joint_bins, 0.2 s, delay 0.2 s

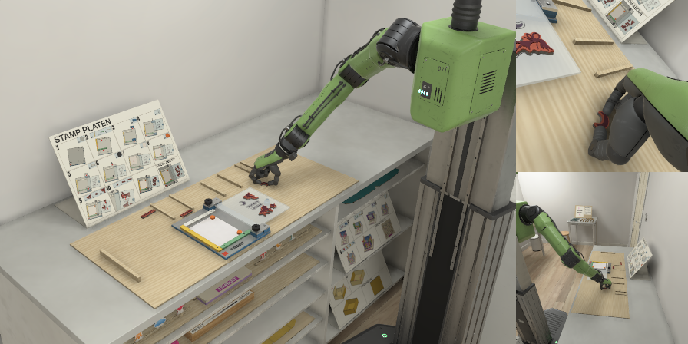R joints -40 52 76 -19 86, 206 -577 2, 0 0 -100, 69 -72 0, 10, tips 18 29 106, 18 64 108, 6 45 63, -10 42 57. Torso joints 853. Base. Camera 1287 873 1067, -51 -71 -49, -81 58 2

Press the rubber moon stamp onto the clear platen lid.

108 150 150 113 157 0 128 128 128 128 128 128 128 128 128 128 128 128 128 128 128 128
